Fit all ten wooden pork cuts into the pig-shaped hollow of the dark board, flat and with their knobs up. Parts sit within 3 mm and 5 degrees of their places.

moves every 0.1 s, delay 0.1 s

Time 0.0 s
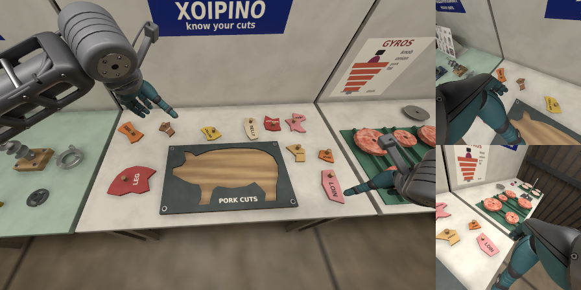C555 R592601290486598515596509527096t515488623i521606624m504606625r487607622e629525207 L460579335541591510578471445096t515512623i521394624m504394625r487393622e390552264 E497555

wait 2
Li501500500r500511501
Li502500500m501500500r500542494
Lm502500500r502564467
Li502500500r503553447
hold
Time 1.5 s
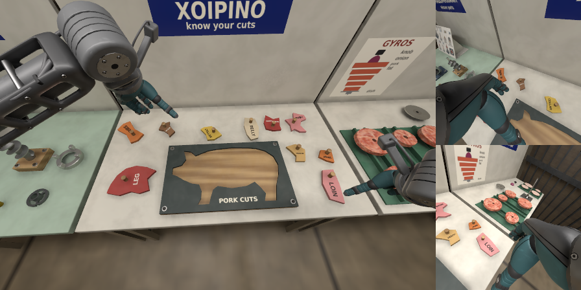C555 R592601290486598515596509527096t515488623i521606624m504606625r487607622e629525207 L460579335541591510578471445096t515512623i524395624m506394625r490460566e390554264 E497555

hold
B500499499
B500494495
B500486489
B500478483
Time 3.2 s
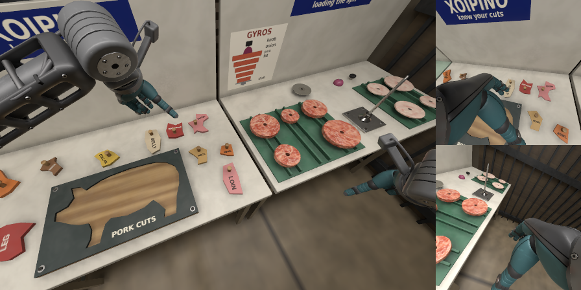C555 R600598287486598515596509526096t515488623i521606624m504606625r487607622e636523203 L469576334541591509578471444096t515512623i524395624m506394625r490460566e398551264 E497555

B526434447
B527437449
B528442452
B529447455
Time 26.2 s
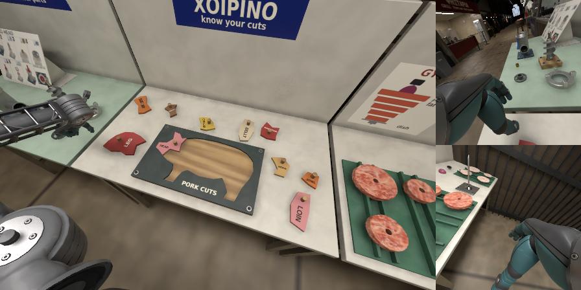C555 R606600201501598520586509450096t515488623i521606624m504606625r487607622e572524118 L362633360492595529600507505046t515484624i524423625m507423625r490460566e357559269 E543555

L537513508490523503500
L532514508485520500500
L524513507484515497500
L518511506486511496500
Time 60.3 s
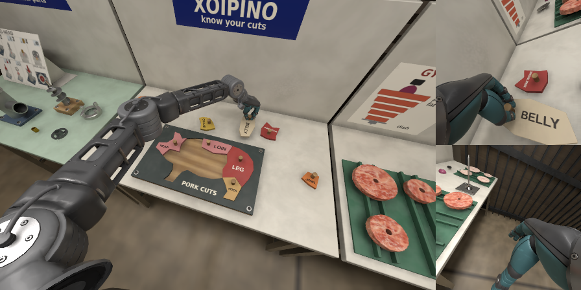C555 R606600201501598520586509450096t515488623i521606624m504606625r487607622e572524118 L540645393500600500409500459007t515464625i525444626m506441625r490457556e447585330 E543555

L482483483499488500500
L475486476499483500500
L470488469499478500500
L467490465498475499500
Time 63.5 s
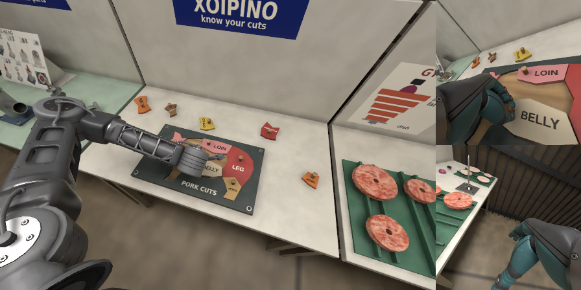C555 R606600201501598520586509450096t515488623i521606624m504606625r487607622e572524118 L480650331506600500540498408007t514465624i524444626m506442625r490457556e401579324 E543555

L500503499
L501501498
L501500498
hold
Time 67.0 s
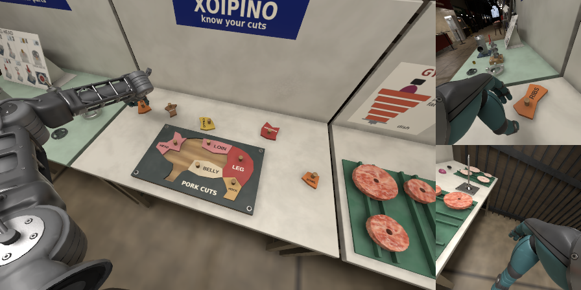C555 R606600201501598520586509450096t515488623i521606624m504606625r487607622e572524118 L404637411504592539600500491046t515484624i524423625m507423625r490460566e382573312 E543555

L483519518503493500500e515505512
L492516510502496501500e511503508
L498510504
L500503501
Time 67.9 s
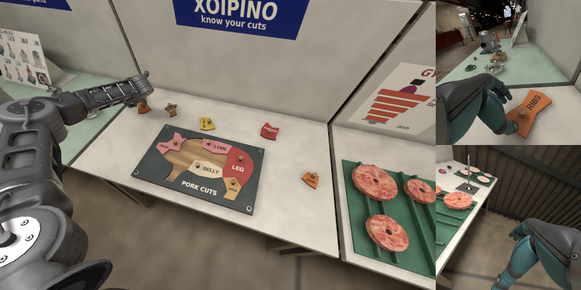C555 R606600201501598520586509450096t515488623i521606624m504606625r487607622e572524118 L397645418499591543600500501045t515483624i524424625m507423625r490460566e389576318 E543555

L499516513t500496500i500505500m500505500
L499515513t500496500i500505500m500505500
L499513511t500496500i500505500
L500509508t500496500i500505500m500505500
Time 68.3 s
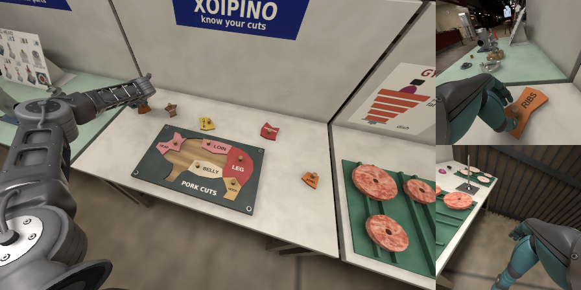C555 R606600201501598520586509450096t515488623i521606624m504606625r487607622e572524118 L397651423499591542600500501032t515477624i524430625m507430625r490460566e395578321 E543555

L500505505t500496500i500505500m500505500
Lt500496500i500505500
Lt500496500i500505500m500505500
Lt500496500i500505500m500505500
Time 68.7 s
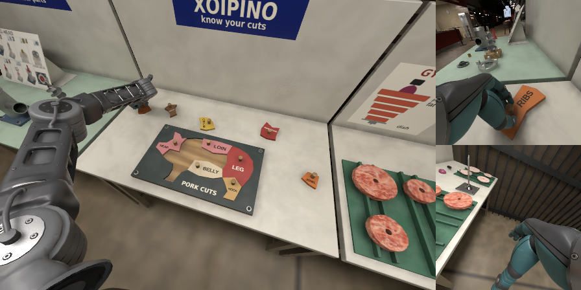C555 R606600201501598520586509450096t515488623i521606624m504606625r487607622e572524118 L397654425499591542600500501022t515473624i524436625m507436625r490460566e398580323 E543555

Lt500496500i500505500m500505500
Lt500496500i500505500m500505500
Lt500495500i499505500m500505500
Lt500499500i499501500m500501500
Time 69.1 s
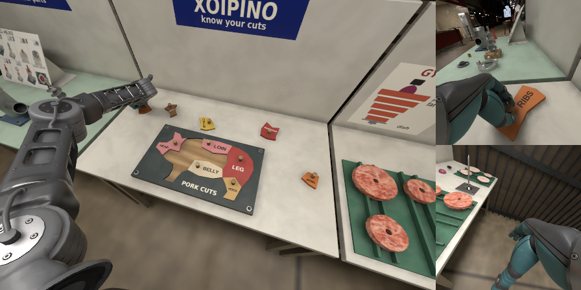C555 R606600201501598520586509450096t515488623i521606624m504606625r487607622e572524118 L397654425499591542600500501012t515469625i524442626m507441625r490460566e398580323 E543555

Lt500494498i499502499m499502499r500500499
Lt501488496i499504497m499504497r500500497
Lt501486495i499506497m499505497
Li499506498r500500497
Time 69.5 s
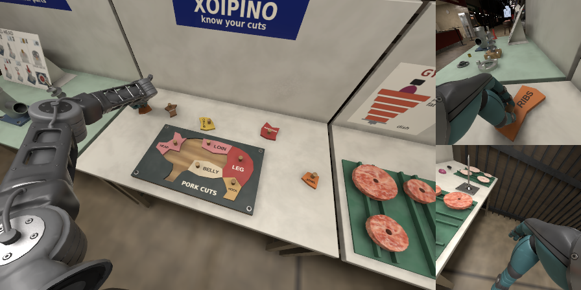C555 R606600201501598520586509450096t515488623i521606624m504606625r487607622e572524118 L397654425499591542600500501010t515467624i524443625m506442625r490460564e398580323 E543555

Li499507498m500506497r500500497
Lt501488497
L500498500r500500497
L500495500
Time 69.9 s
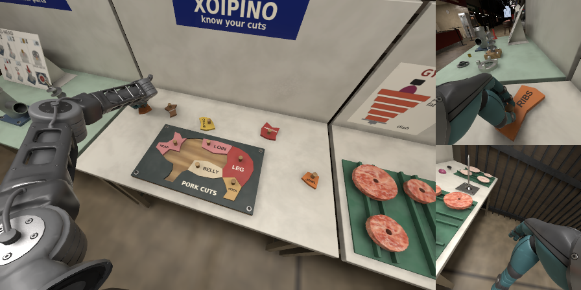C555 R606600201501598520586509450096t515488623i521606624m504606625r487607622e572524118 L397654425499591542600500501009t515467624i524443625m506442625r490460561e398580323 E543555

L500489500m500506498r500499497
L500485500
L500482500
L500482500r500499498
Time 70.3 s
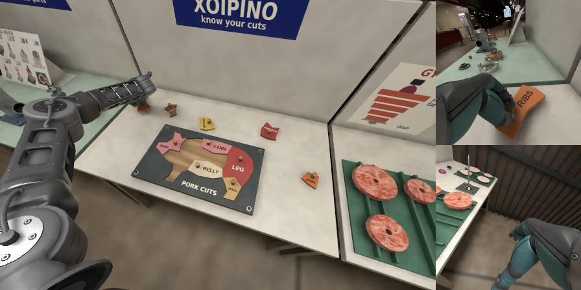C555 R606600201501598520586509450096t515488623i521606624m504606625r487607622e572524118 L397649425499591542600500501009t515467624i524443625m506442625r490459558e397579322 E543555

L500488500
hold
hold
hold
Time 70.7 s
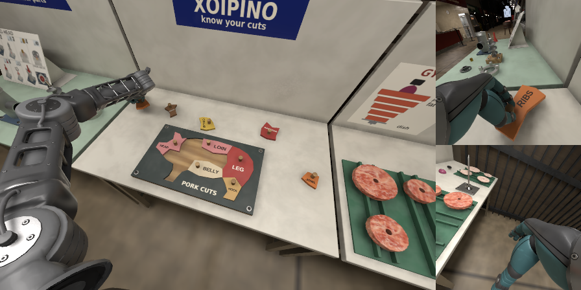C555 R606600201501598520586509450096t515488623i521606624m504606625r487607622e572524118 L397645425499591542600500501009t515467624i524443625m507442625r490458556e395577321 E543555

L504492497500503500500
L508484492500507500500
L515481485500513500500
L521483479500518500500
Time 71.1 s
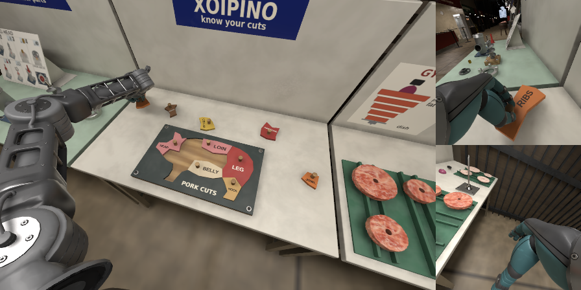C555 R606600201501598520586509450096t515488623i521606624m504606625r487607622e572524118 L400641423502591542600500494009t515467624i524443625m507442625r490458556e392576320 E543555

L528485474500523500500
L531487471500526500500
L533490469499527500500
L533492469499528500500
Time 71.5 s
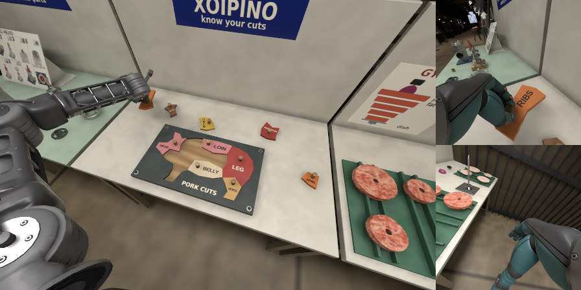C555 R606600201501598520586509450096t515488623i521606624m504606625r487607622e572524118 L412635411516591539592501461009t515467624i524443625m507442625r490458556e379572310 E543555

L534493470500528500500e479496477
L533494470500527500500e482498479
L534495470499527500500
L534496470499528500500
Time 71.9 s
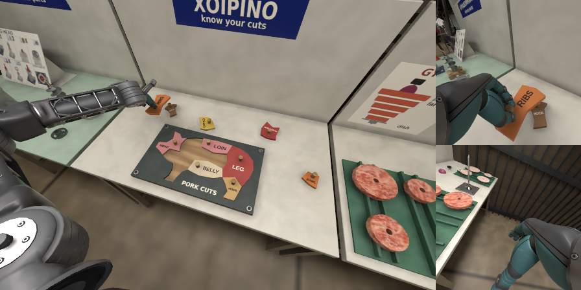C555 R606599201501598520586509450096t515488623i521606624m504606625r487607622e572524118 L427631398529591530570501428009t515467624i524443625m507442625r490458556e371569300 E543555

L534498470500528500500
L533498470500527500500
L533498471500527500500
L534499471500527500500
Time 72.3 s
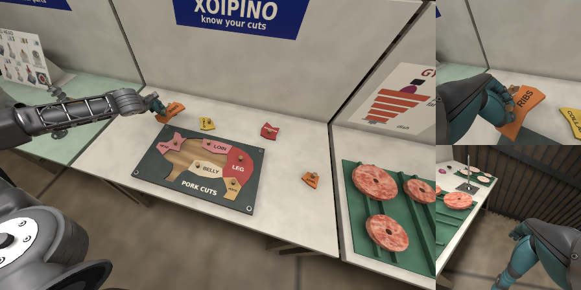C555 R606600201501598520586509450096t515488623i521606624m504606625r487607622e572524118 L441631385538591516536502407009t515467624i524443625m507442625r490458556e366568294 E543555

L534500471500527500500e498500496
L535501471500528500500
L535502471500528500500
L534504470500527500500
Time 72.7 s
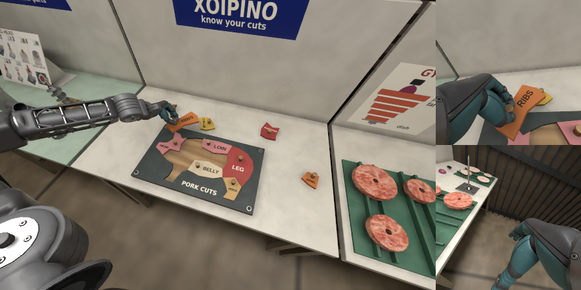C555 R606600201501598520586509450096t515488623i521606624m504606625r487607622e572524118 L456631372540592501497502400009t515467624i524443625m507442625r490458556e365567292 E543555

L535505470500527500500
L535506470500528500500
L536509471500528500500
L535511472500527500500
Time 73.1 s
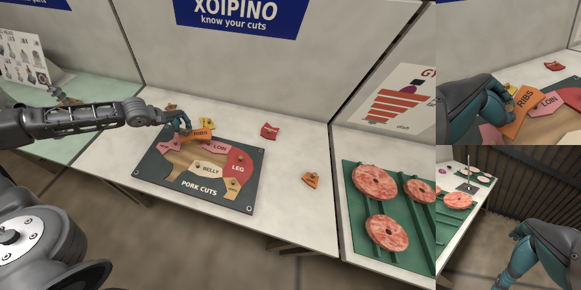C555 R606600201501598520586509450096t515488623i521606624m504606625r487607622e572524118 L472634357536592483454502411009t515467624i524443625m507442625r490458556e369567297 E543555

L531514474500524500500
L526516478501520500500
L519518483500515500500
L514518488500511500500
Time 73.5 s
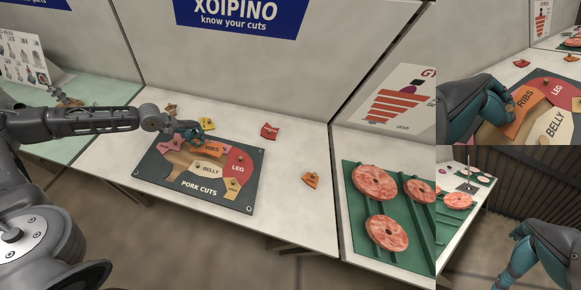C555 R606600201501598520586509450096t515488623i521606624m504606625r487607622e572524118 L483640348530592475431502427009t515467624i524443625m507442625r490458556e373569303 E543555

L507515494500506500500
L503511497
L500506499
L500502500
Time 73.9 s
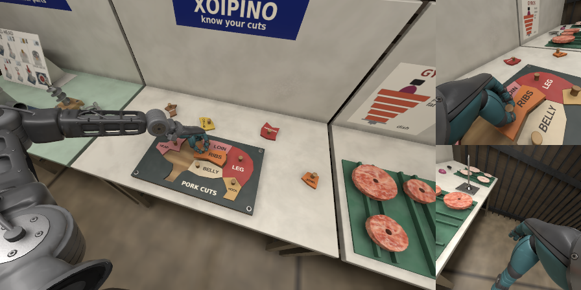C555 R606600201501598520586509450096t515488623i521606624m504606625r487607622e572524118 L485646345528592472426502433009t515467624i524443625m507442625r490458556e376571307 E543555

hold
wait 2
L501501500
L502502500
L502503500499501500500
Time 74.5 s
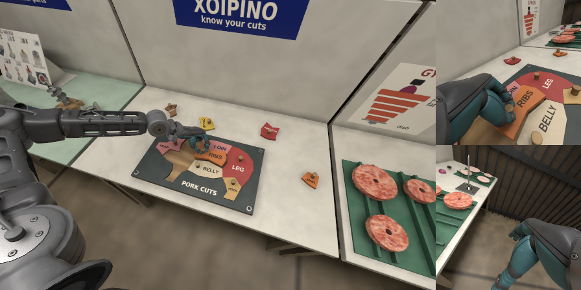C555 R606600201501598520586509450096t515488623i521606624m504606625r487607622e572524118 L486646345528592472426502433009t515467624i524443625m507442625r490458556e377571307 E543555

L502503500
hold
hold
hold
L501500499
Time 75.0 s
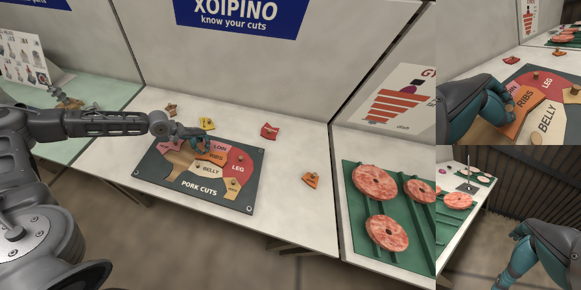C555 R606600201501598520586509450096t515488623i521606624m504606625r487607622e572524118 L486647345528592471425502433009t515467624i524443625m507442625r490458556e377572308 E543555

hold
L501501499
L500502500
L500505500
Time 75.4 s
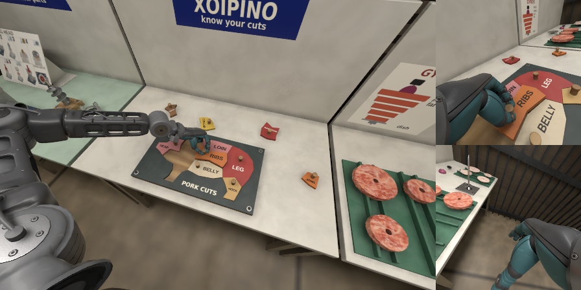C555 R606600201501598520586509450096t515488623i521606624m504606625r487607622e572524118 L487647345528592471425502433009t515467624i524443625m507442625r490458556e377572308 E543555

L500507500
L500507500
L500505500
L500503500
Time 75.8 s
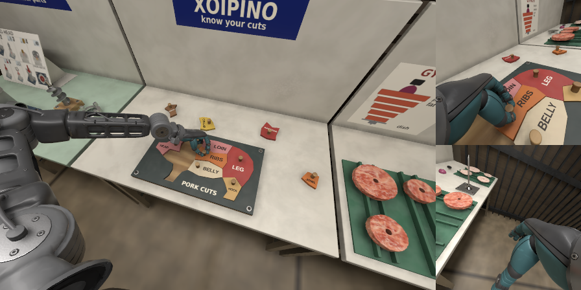C555 R606600201501598520586509450096t515488623i521606624m504606625r487607622e572524118 L487650345528592471425502433009t515467624i524443625m507442625r490458556e378572309 E543555

L501502500
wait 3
Lt500494498i499503499m500503498
L500500500t500501500i500501500m500501500
L500499500t500502500i500498500m500498500
L500497500t500504500i500496500m500496500
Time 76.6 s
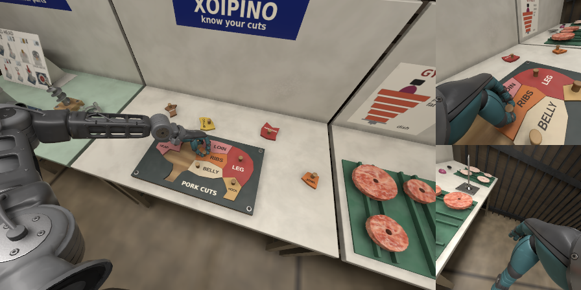C555 R606600201501598520586509450096t515488623i521606624m504606625r487607622e572524118 L487651345528592471425502433010t515468624i524443625m507442625r490458556e379572309 E543555

L499490501t500509500i501487500m500488500r500501502
L498482503500499499500t500518500i500480500m500481500r500501505
L493472510500497499500t500513500i500484500m500485500r500501506
L487465517499494500500t500507500r500501506
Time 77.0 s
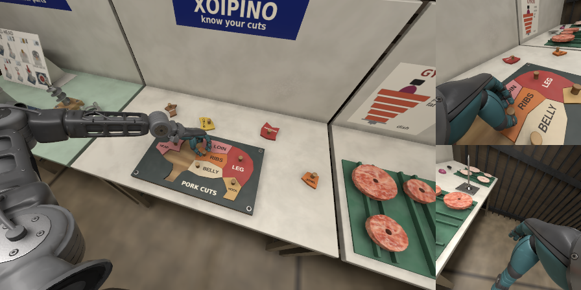C555 R606600201501598520586509450096t515488623i521606624m504606625r487607622e572524118 L486647345528591471426502433031t515477625i525431626m507431625r490459558e377571308 E543555

L476464531499489500500i499498500r500501505e486495485
L467469542499485500500e486497485
L461477549499483499500r500500502
L459485552499482499500
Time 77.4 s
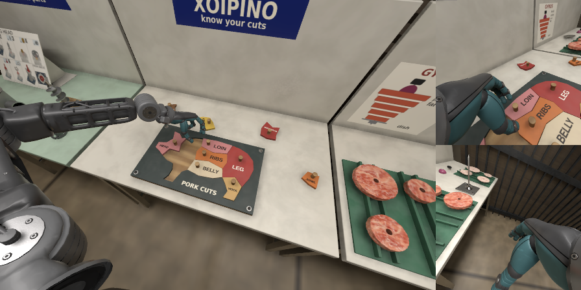C555 R606599201501598520586509450096t515488623i521606624m504606625r487607622e572524117 L477632357533591475436501423046t515484624i524423625m507423625r490460565e372569302 E543555

L458493553499481499500
L458497553499481499500
L458502553500481499500
L459505554500481499500
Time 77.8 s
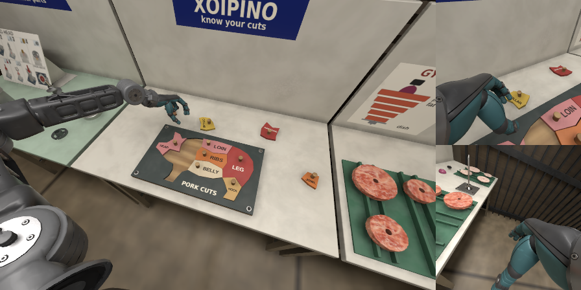C555 R606600201501598520586509450096t515488623i521606624m504606625r487607622e572524118 L460629379540590483459501409046t515484625i524423625m507423625r490460566e371568300 E543555

L459509553500482499500
L460512552500482499500
L460517551500481500500
L462520549500482500500
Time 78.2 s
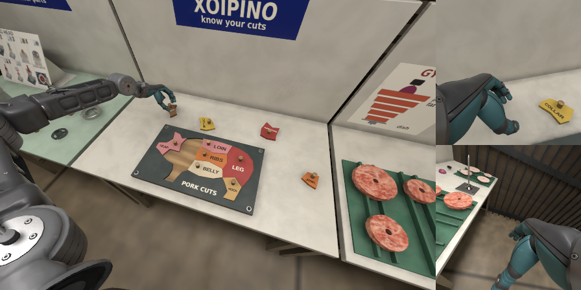C555 R606600201501598520586509450096t515488623i521606624m504606625r487607622e572524118 L443632402545589493485500401046t515484625i524423625m507423625r490460566e374569304 E543555

L468522542500485500500
L475523533500488500500
L484522521501492500500
L491519511501496500500
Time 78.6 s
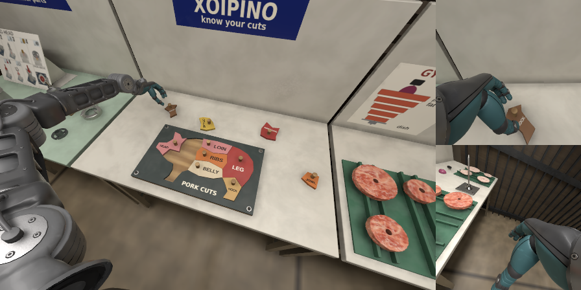C555 R606600201501598520586509450096t515488623i521606624m504606625r487607622e572524118 L430640420546589502507499400046t515484625i524423625m507423625r490460566e381573312 E543555

L496512504
hold
hold
hold
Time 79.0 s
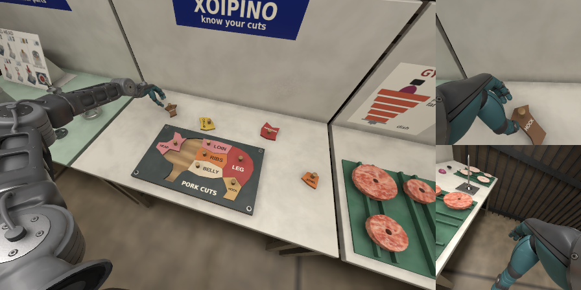C555 R606600201501598520586509450096t515488623i521606624m504606625r487607622e572524118 L427645423546589505510500401046t515484625i524423625m507423625r490460566e384575314 E543555

L505506501t500495500i500505500m500505500
L510512502
L514516502t500495500i500505500
L513515502t500495500i500505500m500505500
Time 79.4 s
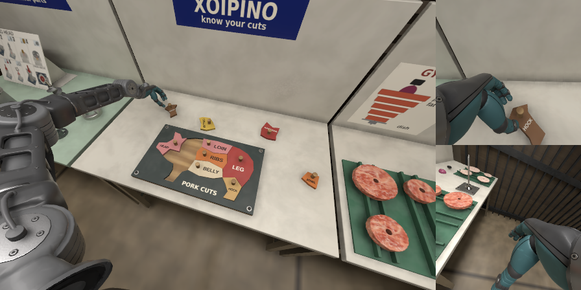C555 R606600201501598520586509450096t515488623i521606624m504606625r487607622e572524118 L429648424546589505510500401040t515481625i524426625m507426625r490460566e385576315 E543555

L511512501t500496500i500505500
L508509501t500496500i500505500m500505500
L504505501t500495500i500505500m500505500
L502502500t500495500i500505500m500505500
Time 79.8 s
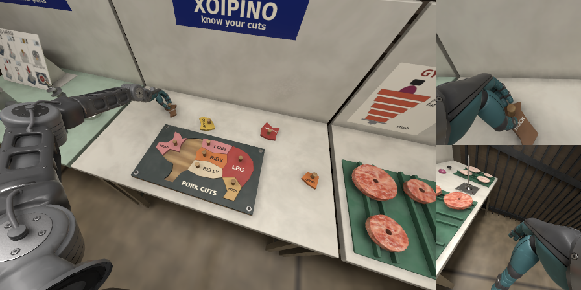C555 R606600201501598520586509450096t515488623i521606624m504606625r487607622e572524118 L434653424546589505510500401029t515476625i524432625m507431625r490460566e388578317 E543555

Lt500495500i500505500m500505500
Lt500495500i500505500m500505500
Lt500495500i500505500m500505500
Lt500495500i500506500m500505500
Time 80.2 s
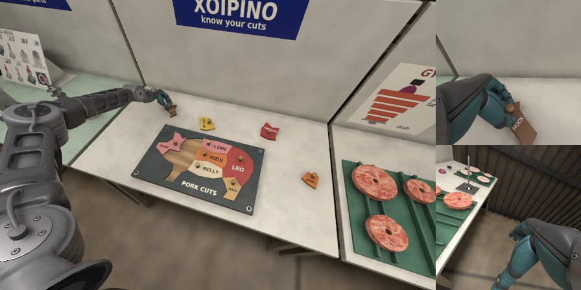C555 R606600201501598520586509450096t515488623i521606624m504606625r487607622e572524118 L434654424546589505510500401018t515470625i524438626m507437625r490460566e389578317 E543555

Lt500495500i500506500m500505500
Lt500500499i500501499m500502500
Lt500494498i499503499m500501499
Lt501489496i499504498m499503498r500500498
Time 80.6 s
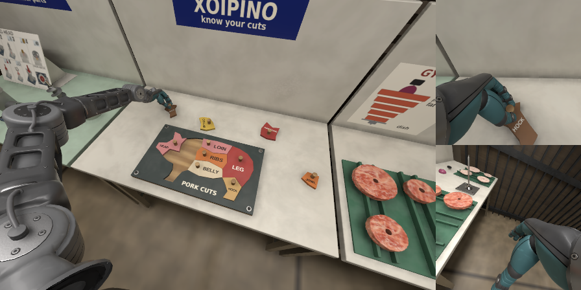C555 R606600201501598520586509450096t515488623i521606624m504606625r487607622e572524118 L434653424546589505510500401012t515468625i524442626m507441626r490460566e389578317 E543555

Lt501486496i499506498m499504498r500500497
Lm499505498
Li499506498r500500497
Lt501489497r500500497
